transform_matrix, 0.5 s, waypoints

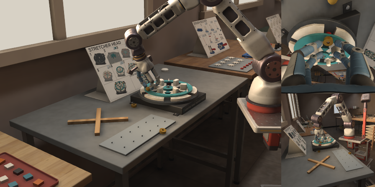R 830 -41 102, -30 -25 -92, 65 -76 0, 32, tips 18 -24 146, 18 24 146, -18 23 146, -18 -22 146. Base. Camera 771 1427 584, 7 -94 -34, -100 -7 -2
matrix: 0.700 0.648 -0.300 0.830 0.598 -0.761 -0.250 -0.041 -0.390 -0.004 -0.921 0.102; gripper: 0.032; thumb: 0.018 -0.024 0.146; index: 0.018 0.024 0.146; middle: -0.018 0.023 0.146; ring: -0.018 -0.022 0.146
base: 0.000 0.000 0.000

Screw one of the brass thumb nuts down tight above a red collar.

matrix: 0.684 0.706 -0.183 0.829 0.681 -0.708 -0.186 -0.043 -0.261 0.003 -0.965 0.113; middle: -0.018 0.023 0.147; ring: -0.018 -0.024 0.147
